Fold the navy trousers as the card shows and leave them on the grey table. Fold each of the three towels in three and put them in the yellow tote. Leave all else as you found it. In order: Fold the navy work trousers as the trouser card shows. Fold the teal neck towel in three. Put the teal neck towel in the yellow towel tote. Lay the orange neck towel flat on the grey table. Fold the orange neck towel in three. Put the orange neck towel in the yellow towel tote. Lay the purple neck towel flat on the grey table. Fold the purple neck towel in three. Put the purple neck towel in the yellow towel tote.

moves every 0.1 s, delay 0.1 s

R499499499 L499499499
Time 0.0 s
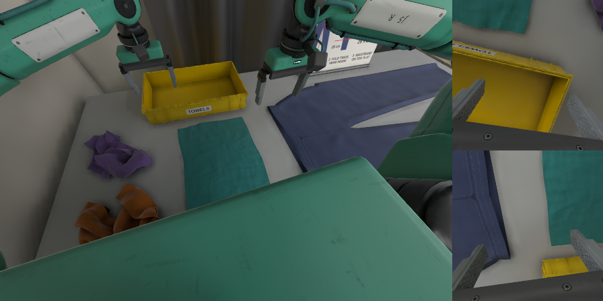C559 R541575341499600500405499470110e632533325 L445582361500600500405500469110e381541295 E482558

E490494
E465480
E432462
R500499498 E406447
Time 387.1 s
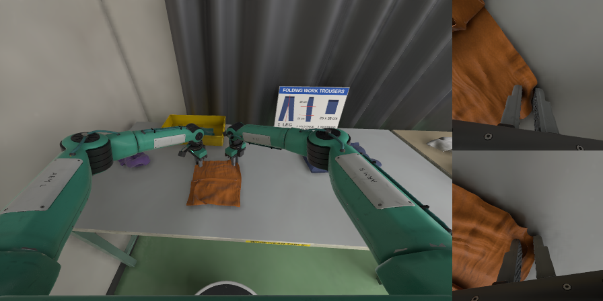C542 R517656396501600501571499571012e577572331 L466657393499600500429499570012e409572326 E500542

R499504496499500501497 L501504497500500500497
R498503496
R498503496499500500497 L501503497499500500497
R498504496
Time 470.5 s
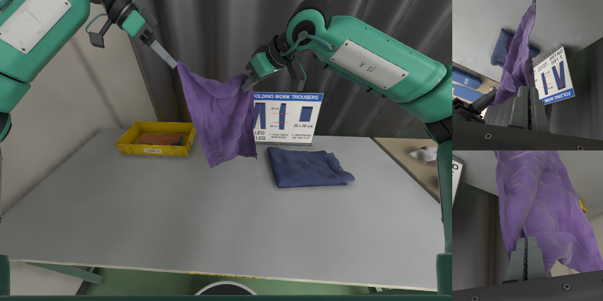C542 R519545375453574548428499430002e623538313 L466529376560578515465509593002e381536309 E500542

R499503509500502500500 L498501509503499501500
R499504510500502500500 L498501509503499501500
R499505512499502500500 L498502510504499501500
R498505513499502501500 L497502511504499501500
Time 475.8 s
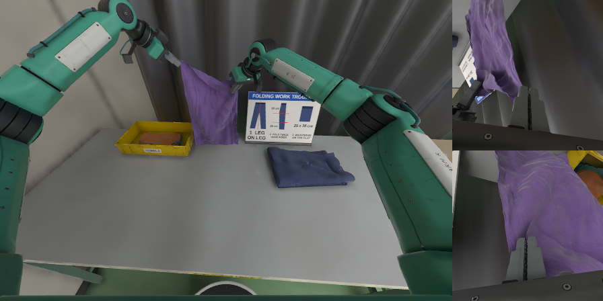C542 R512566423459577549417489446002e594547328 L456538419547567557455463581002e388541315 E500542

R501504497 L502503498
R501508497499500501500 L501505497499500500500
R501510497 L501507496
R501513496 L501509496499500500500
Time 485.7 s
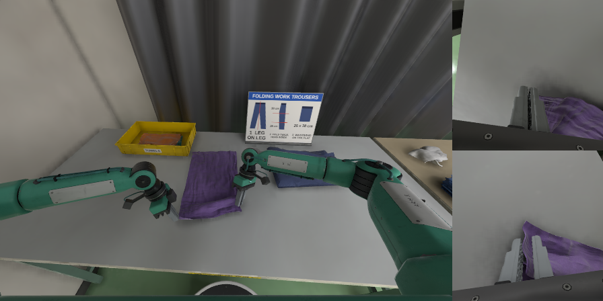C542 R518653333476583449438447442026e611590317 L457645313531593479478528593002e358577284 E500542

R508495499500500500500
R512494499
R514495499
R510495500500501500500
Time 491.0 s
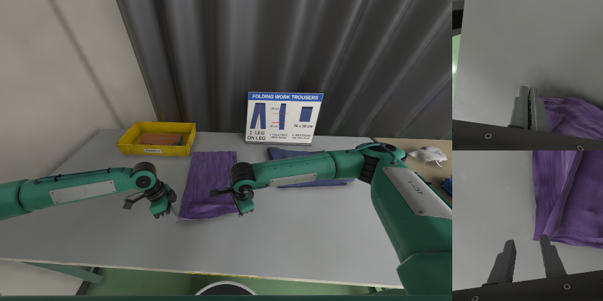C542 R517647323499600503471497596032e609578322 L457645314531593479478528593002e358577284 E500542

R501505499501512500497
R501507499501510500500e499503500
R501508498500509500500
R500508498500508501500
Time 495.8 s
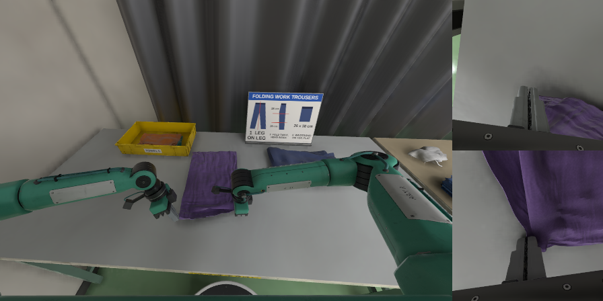C542 R518656328499600506495494600002e608584320 L457645314531593479478528593002e358577284 E500542

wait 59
R502502496
R502501495
R502499493 L500498499501501500500
R501496491499501499500 L500497498
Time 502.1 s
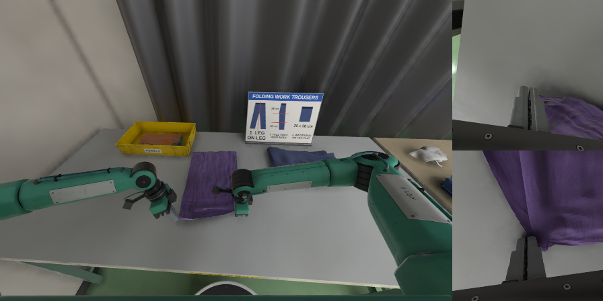C542 R518656327500600506495494600002e609584320 L457645314531593479478528593002e358577284 E500542

R501493490 L499497498502501500500
R500491490499501500500 L499497498502501500500
R500490490 L499496499502502499500
R500489491499501500500 L499495499502502499500
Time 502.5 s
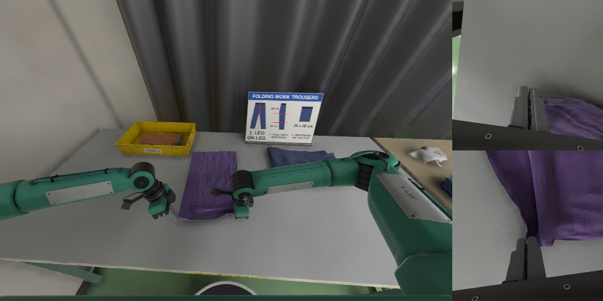C542 R518654323500600504497496600002e609583321 L456644313531593481480526594002e357576283 E500542

R501489492 L499495499502501500500
R500489493499501500500 L499495499502501500500
R500489494 L499495500502502500500
R500489494499500500500 L499494500502502499500
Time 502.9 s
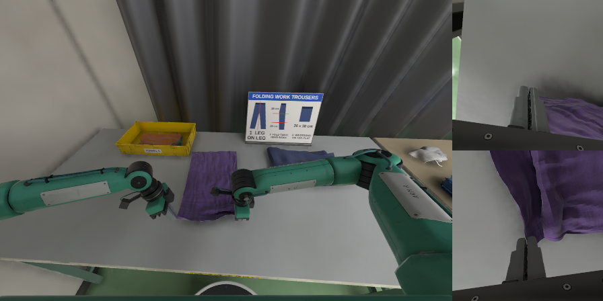C542 R517648319500600503498497600002e609582321 L455642313531594483483523596002e356575282 E500542

R500488495498500500500 L500493501503502499500
R500487496 L499492501
R500487496499501500500 L499492502502501500500
R500487496 L499492503503501500500
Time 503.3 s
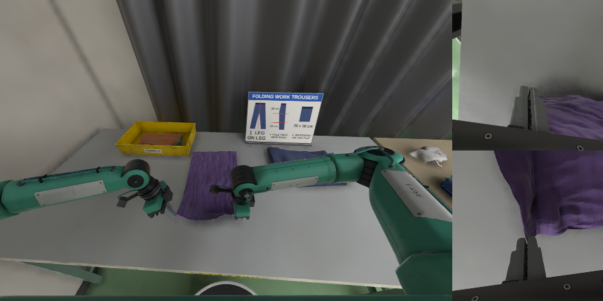C542 R517643318500600501499499600002e609579322 L455639314532594486485520597002e355574281 E500542

R500487496 L499491503503502500500
R500487497499500500500 L499490503502502500500
R499488498 L500491503502501499500
R499490498499501500500 L500493502
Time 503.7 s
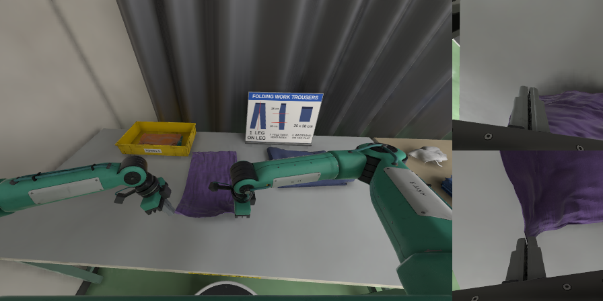C542 R517638317500600500499500600002e608577322 L454636316532594488487517598002e355572280 E500542

R500493499 L500495501501501500500
R501495499 L500496501
hold
hold
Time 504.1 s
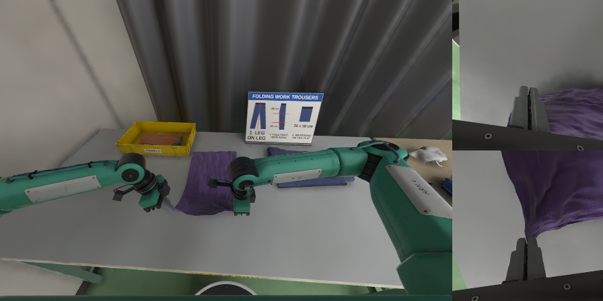C542 R516636317500600499500501600002e608576322 L454634317532594489488515598002e355572280 E500542

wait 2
R500498501 L501499500
R500497502 L501497502501500500500
R501496504 L500496503
R501496505 L500496504501501500500
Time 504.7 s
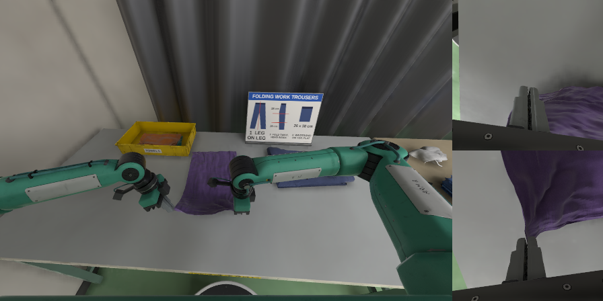C542 R516635317500600499500501600002e608575323 L454634318532594490488515598002e355572280 E500542

R501494506 L500495506502501500500
R501493508 L500493508502501500500
R502492511 L499492509502501500500
R502492513 L500492511503501500500
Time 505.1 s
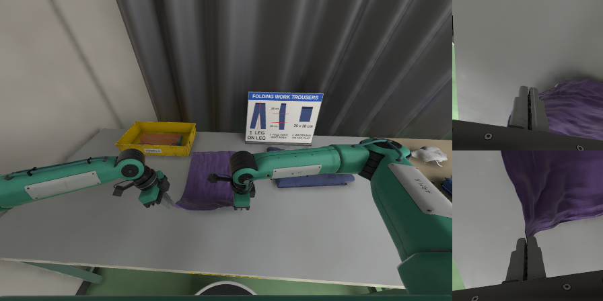C542 R517633321500600499500501600002e609574323 L453631321532594491489513599002e355571281 E500542

R501491514501499500500 L500492514503501500500
R501491516 L500491516503501500500
R501492518501500500500 L500491517503502500500
R501493518501500501500 L500493518503502500500
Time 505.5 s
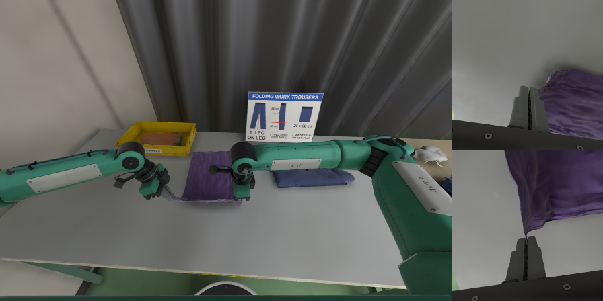C542 R517629329501600500499500600002e609571323 L453628328532595495492508599002e356570283 E500542

R501493519502500501500 L500493520503501500500e506496510
R501494520502500500500 L500493521503501501500
R501494521502500500500 L500493521503501501500
R501495521502500500500e497493502 L500495520503501501500
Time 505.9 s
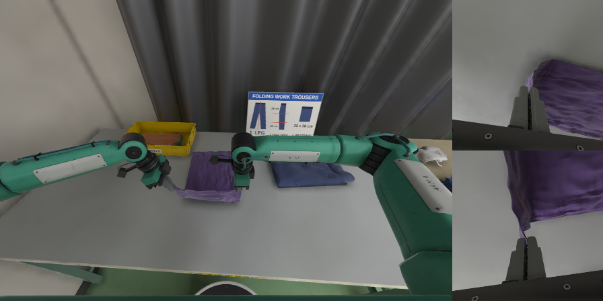C542 R517626338500600502499498600002e608569323 L452625338532595498494504600002e358569286 E500542

R500496520503500500500 L501496520503502501500
R500497519 L501496520503502500500
R501498519502500500500 L500497520503501500500
R501500518503500500500 L500499519
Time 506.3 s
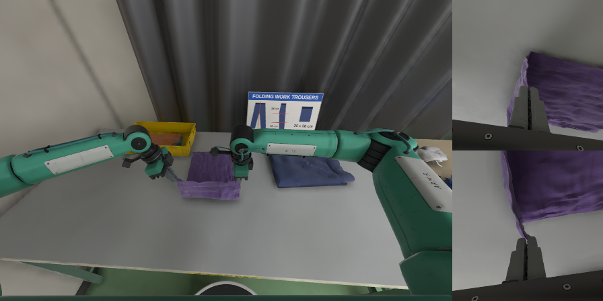C542 R517626346500600505499495600002e607567324 L452624346531595501496500600002e361569290 E500542

R500502517 L501502519502500501500
R500503518502500500500 L501504519503501501500
R501505518503500500500 L501505519
R501506517 L501506518502500500500
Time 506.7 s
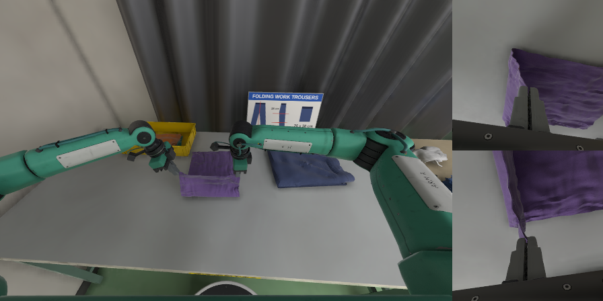C542 R517627354500600508499492600002e605568325 L452625354530595504497497600002e364570294 E500542

R500507517502500501500 L501507517502500500500e509502510
R500508516503500501500 L500508518502501500500e509502510
R500508516503500500500 L501508518503501500500e509503510
R501509515503500500500 L501510516
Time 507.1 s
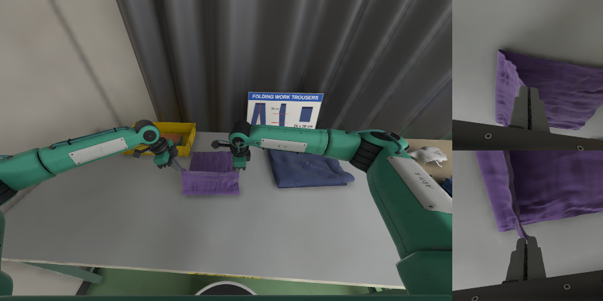C542 R517631362500599511499489599002e604570325 L452629363531595505498495600002e367571298 E500542

R501509514 L500509515502500501500
R501510514502500500500 L501510514502500501500
R500511514503500500500 L501511514502500501500
R500513513503500500500 L500513514502500500500
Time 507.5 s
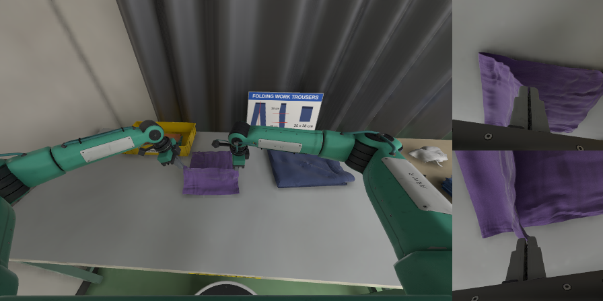C542 R517635369500599514499486599002e602571326 L452634369530595508498492600002e370573301 E500542

R500514512503500500500 L500515513502500500500
R500516511503500500500 L500517512502499501500
R501516511503500500500 L501517511502499501500
R501516509503500501500 L502516510502500501500
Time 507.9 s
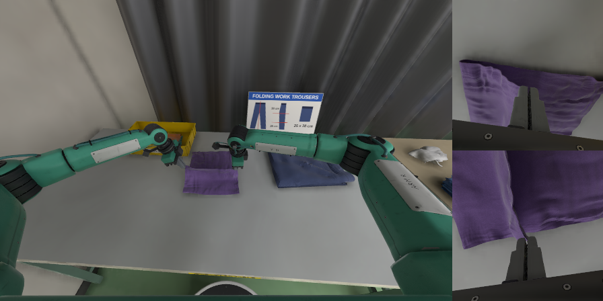C542 R517643375500598519499481598002e600575326 L452642376529595511497490599002e373577303 E500542

R501515508503500501500 L501515508502500501500
R500514506503500500500 L501513506502500500500
R500512504 L500512505
R500510503502500500500 L500511504501500500500e506502505
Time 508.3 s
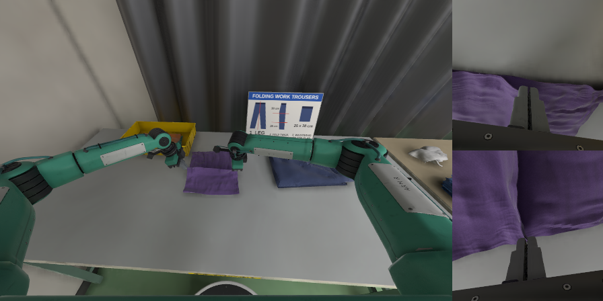C542 R516648378500598522499478598002e598578326 L452648379529595513498488599002e375580304 E500542

R501508503 L500509503501500501500e505501504
R501507502 L501507502
R501506501501500500500 L501506501
R501505500 L501504501501499500500
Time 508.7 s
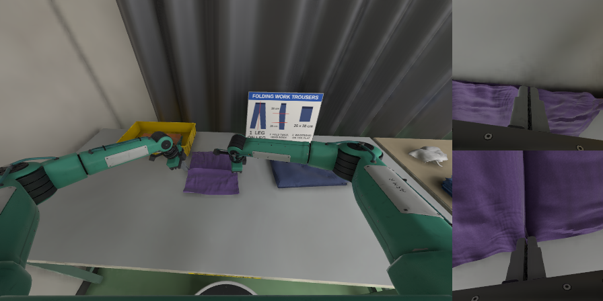C542 R516652379500597523499477597002e597580325 L452652381528595513498487599002e377581305 E500542

R501503500 L501502500
R500501500 L501501499
L500500500
R501500499
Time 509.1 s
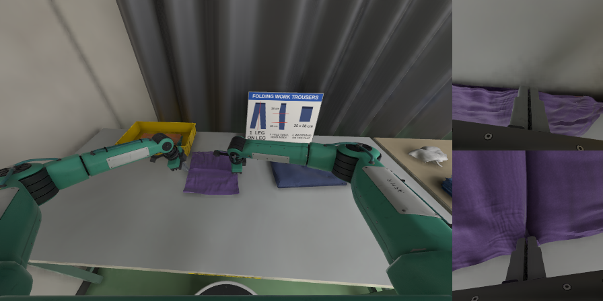C542 R516654380500597524499476597002e597581325 L452654381528595514497486599002e377581305 E500542

L501499499
hold
hold
hold
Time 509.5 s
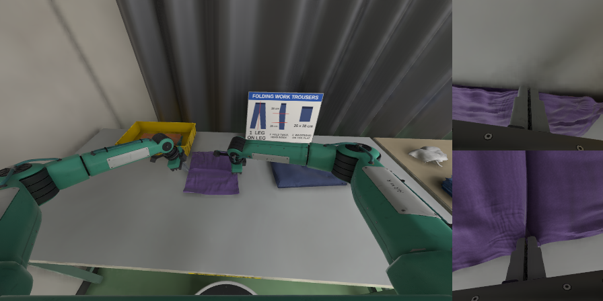C542 R517654380500597524499476597002e597581325 L452654381528595514497486599002e377581305 E500542

R500499502501500501509 L500499501500500500509
R500499505501500501520 L500499503500500500520
R501499507500500500500 L500498504
R501497507 L498498503
R500494505 L496496502
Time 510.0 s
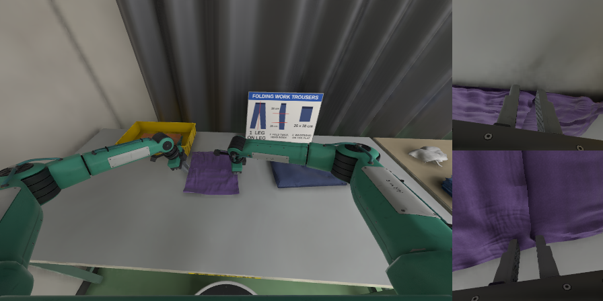C542 R517654382500597524499476597022e596581326 L452654383528595514497486599022e377581305 E500542

R500492503 L495493501500500501500
R500491501499500500500 L497490500499500502500
R501490499498500500504 L499488498499500503505
R501486499496500500500 L500484498498501505500
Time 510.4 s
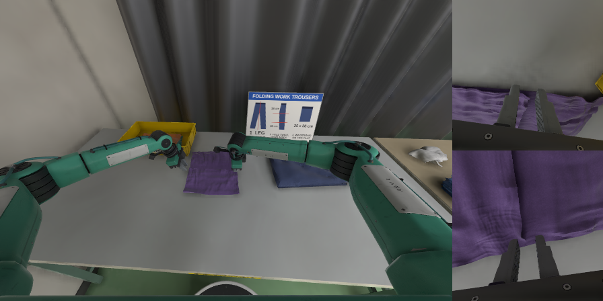C542 R517651384500597523499477597022e596579326 L450651383526596513497487599022e377580306 E500542

R501482500495500500504 L500480497497501507500
R500481500495500500500 L502479498496500507503
R501482500494500500500 L503481498496500508505
R501483499493500500500 L506482498496500508500
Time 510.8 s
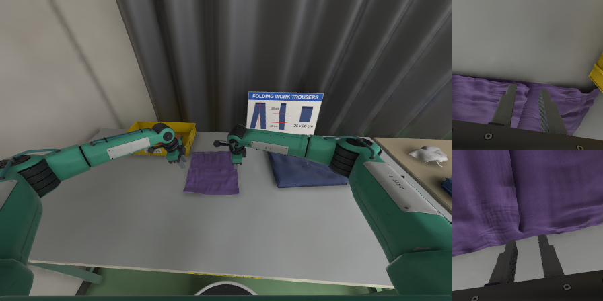C542 R516644384500599516499484599029e595575327 L450643383517598508499492600032e380575310 E500542

R501482500493500500504 L508483498496500508500
R501482500493500500500 L512484498496500508500
R502484499493500500500 L513486498496500508500e521487516
R501487499494500500500 L513489499497500507500
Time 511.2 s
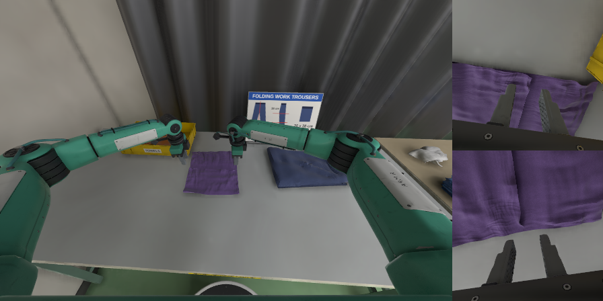C542 R517637384500600505499495600033e593572328 L454636382506600503500497600032e388569315 E500542

R501490499496500500500 L510492500498500505503
L505495499
hold
hold
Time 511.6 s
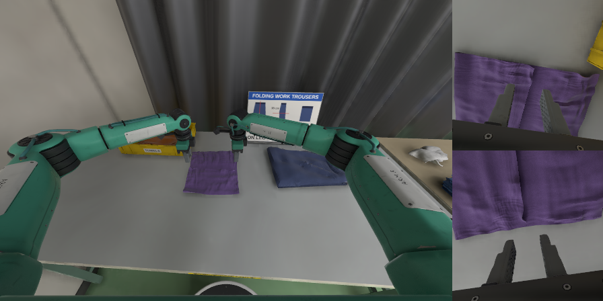C542 R517633384500600500499500600033e591571329 L457633382500600500500500600035e391567318 E500542

hold
R501499499
hold
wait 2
B506500500
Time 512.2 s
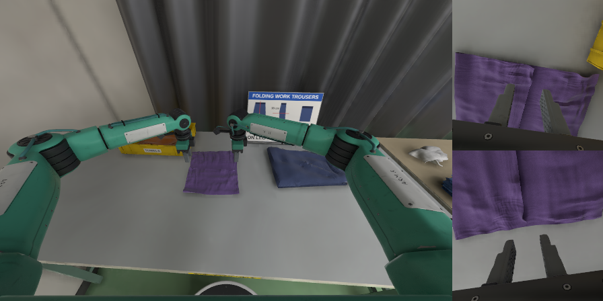C542 R517633384500600500499500600033e591571329 L457633383500600500500500600035e391567318 E500542

B517500500
B528500499
B537500499
B543500499
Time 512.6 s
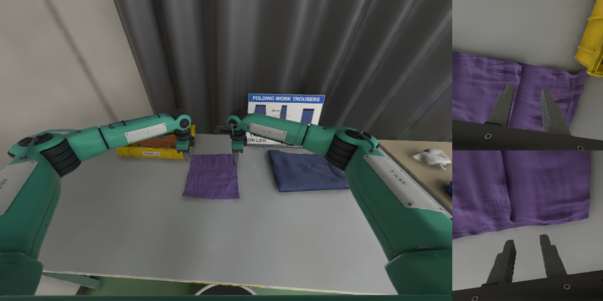C542 R517634385500600500499500600033e591571327 L457634383500600500500500600035e391568316 E500542

B545500500
B544500500
B540500499
B533500499
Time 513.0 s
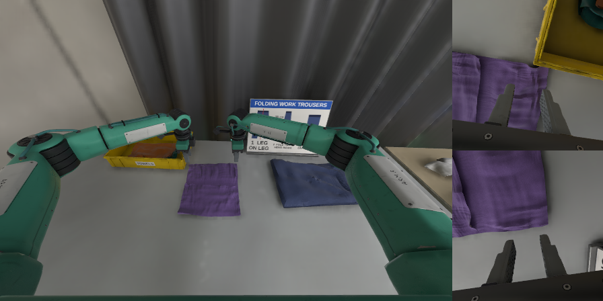C542 R517634384500600500499500600033e592571328 L457634382500600500500500600035e391567317 E500542

B523500500
B512500500
hold
hold
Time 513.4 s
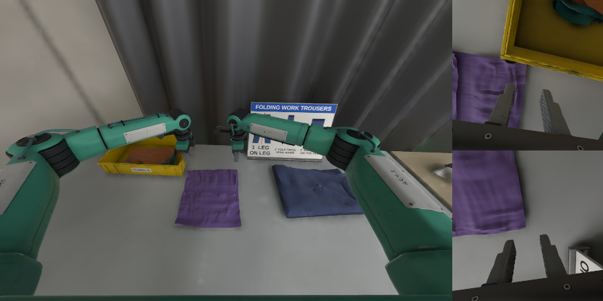C542 R517633383500600500499500600033e592571328 L457633382500600500500500600035e391567317 E500542

hold
hold
hold
hold
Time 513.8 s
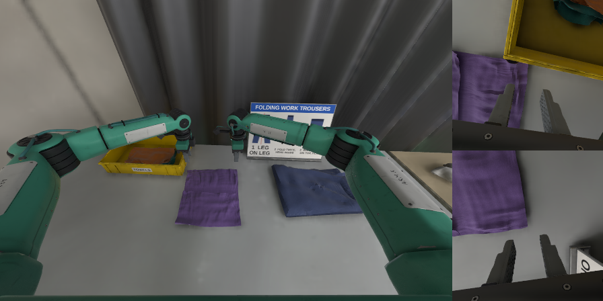C542 R517634384500600500499500600033e591571328 L457634382500600500500500600035e391567318 E500542

hold
R500501498 L500501498
R500505499499500500500 L500505499
R500510499 L500510499499500500500
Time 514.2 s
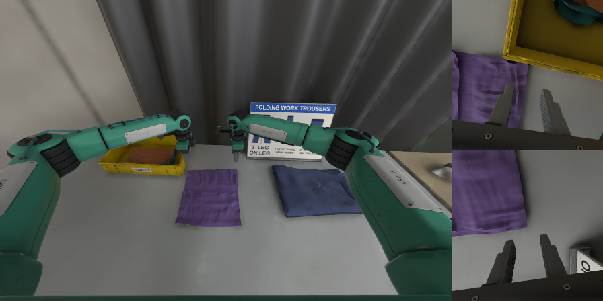C542 R517635384500600500499500600033e591572329 L457635382500600500500500600035e391568318 E500542

R500513499499500500500 L501514499498500500500
R500516499498500500500 L501516498
R500517499498500500500 L501516498499500500500
R499517498498500500500 L500516498498499500500
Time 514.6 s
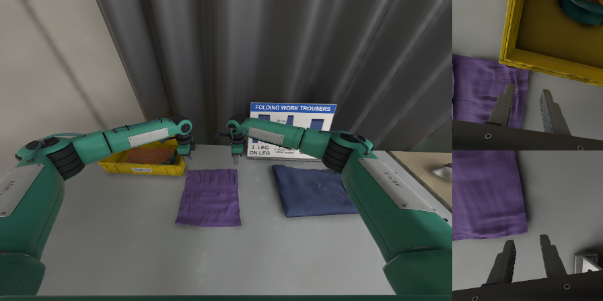C542 R517642384500600497499503600033e589575329 L457642382500600497500503600035e392572318 E500542

R499516499 L500517498
R500516499499500500500 L500517498499500500500
R501516499499500500500 L500516498499500500500
R501516499 L500516498
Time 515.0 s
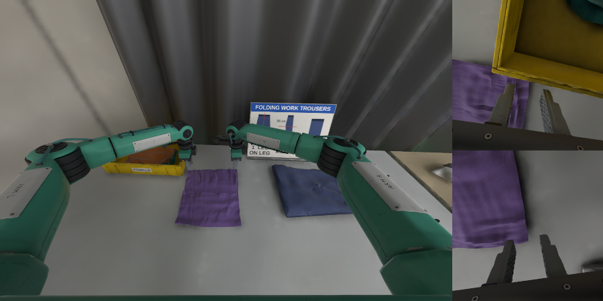C542 R516649384500600495499505600033e587579328 L457649382500600495499505600035e394576318 E500542

R500514498 L500515498
R500511498 L500510499e505504502
R500506499 L500506499e504501502
R501502499 L500502499
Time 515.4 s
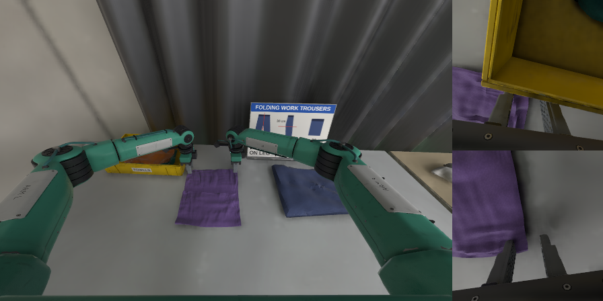C542 R516654384500600495499505600033e586582328 L456655382500600495499505600035e395577318 E500542

L501500499
hold
R500499499
L500499499
R500500499 L500501499
R500501499 L500502499
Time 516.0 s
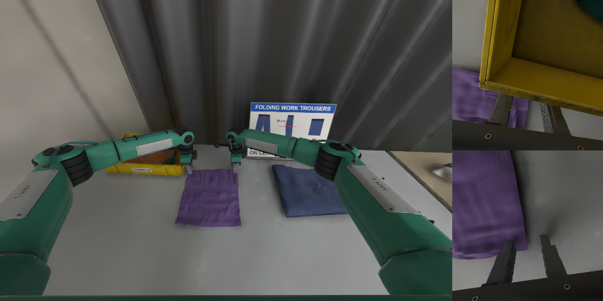C542 R516655384500600495499505600033e586582328 L456655382500600495499505600035e395578318 E500542

R501502499 L501503498
R501502499 L501503498
R501502499 L500503499
R500502498 L500503499
